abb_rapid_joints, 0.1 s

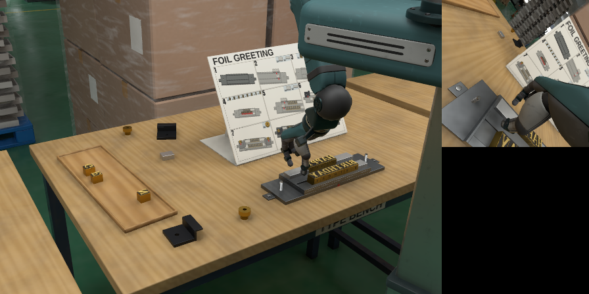R joints 28 90 125 -73 -16, 312 -129 897, -4 -16 -99, 96 -27 0, 22, tips 16 20 125, 16 71 125, 6 44 69. Torso joints 969. Base. Camera -253 787 1450, 60 -67 -43, -74 -67 1
MoveAbsJ [28.1,89.7,125.2,-73.0,-16.0], vmax, fine, tool0;
g_MoveTo 21.9;
Set_thumb [16.0,20.5,124.6];
Set_index [15.5,70.8,125.2];
Set_middle [6.3,44.0,68.9];
Set_torso [969.0];
Set_base [0.0,0.0,0.0];

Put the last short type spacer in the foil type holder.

MoveAbsJ [25.1,83.9,129.0,-71.0,-14.1], vmax, fine, tool0;
g_MoveTo 21.6;
Set_thumb [15.8,20.7,124.7];
Set_index [15.5,71.8,125.2];
Set_middle [6.3,44.0,73.8];
